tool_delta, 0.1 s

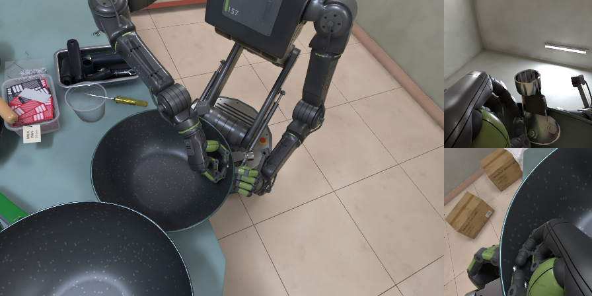R 122 668 369, 86 52 1, -22 37 -90, 1, tips 15 35 106, 19 56 108, 7 45 63, -11 42 56, -22 42 51. L 120 665 367, -90 -43 0, -36 75 55, 0, tips 18 -36 106, 19 -56 107, 7 -45 63, -10 -43 56, -22 -42 51. Camera 750, 13 83 54, 99 -16 0

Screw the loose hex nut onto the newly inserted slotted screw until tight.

R499498507501500500499t504517491i504484490m500499501r500500500l501499501 L502499506499500504500t503477485i505520486m500500500r500500500l500500500
